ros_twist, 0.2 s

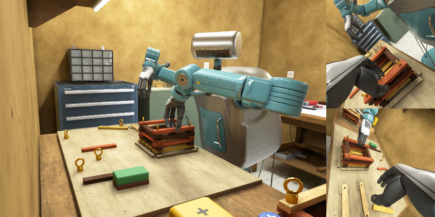R 447 -159 198, 0 0 -100, 69 73 0, 36, tips 15 22 124, 21 72 125, 4 72 125. L 437 168 114, 2 -2 -100, -8 100 -2, 27, tips 15 -25 124, 21 -67 125, 4 -67 126. Base. Camera 788 960 338, -35 -92 -18, -93 36 1

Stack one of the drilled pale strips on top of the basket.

right_twist: {linear: {x: 0.006, y: -0.002, z: -0.004}, angular: {x: 0.00, y: 0.00, z: -0.04}}
right_gripper: {position: 0.036}
right_thumb: {thumb_x: 0.000, thumb_y: 0.000, thumb_z: 0.000}
right_index: {index_x: 0.000, index_y: 0.000, index_z: 0.000}
right_middle: {middle_x: 0.000, middle_y: 0.000, middle_z: 0.000}
left_twist: {linear: {x: 0.000, y: 0.000, z: 0.010}, angular: {x: 0.00, y: 0.00, z: 0.00}}
left_gripper: {position: 0.031}
left_thumb: {thumb_x: 0.000, thumb_y: 0.000, thumb_z: 0.000}
left_index: {index_x: 0.000, index_y: -0.005, index_z: 0.000}
left_middle: {middle_x: 0.000, middle_y: 0.000, middle_z: 0.000}
cmd_vel: {linear: {x: 0.000, y: 0.000}, angular: {z: 0.00}}
